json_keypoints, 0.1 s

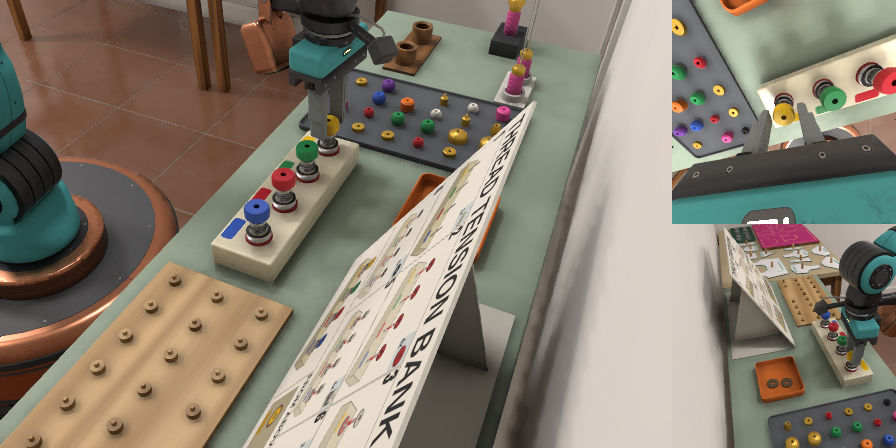R 596 271 82, 0 0 -100, 23 -97 0, 37. Camera 1079 -226 536, -50 54 -68, 72 70 2
{"arm": {"points": [595.7, 271.0, 201.6, 589.2, 298.7, 81.7, 602.2, 243.5, 81.6]}}

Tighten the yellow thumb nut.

{"arm": {"points": [595.8, 271.0, 201.8, 593.5, 280.8, 81.8, 598.0, 261.3, 81.8]}}
